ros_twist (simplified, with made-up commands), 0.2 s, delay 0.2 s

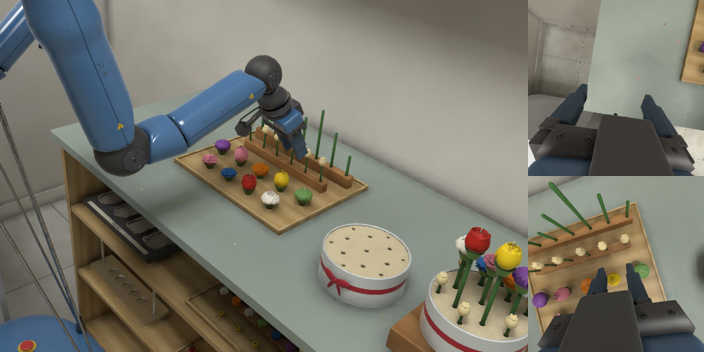R 593 -275 128, 49 -7 -87, -15 -99 0, 34. L 400 238 194, 41 3 -91, -2 -100 -4, 94. Base. Camera -297 -1005 739, 63 58 -52, 71 -70 8

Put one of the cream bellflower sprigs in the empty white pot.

right_twist: {linear: {x: 0.046, y: -0.039, z: -0.017}, angular: {x: -0.01, y: -0.01, z: -0.03}}
right_gripper: {position: 0.034}
left_twist: {linear: {x: 0.000, y: 0.000, z: 0.000}, angular: {x: 0.00, y: 0.00, z: 0.00}}
left_gripper: {position: 0.094}
cmd_vel: {linear: {x: 0.000, y: 0.000}, angular: {z: 0.00}}
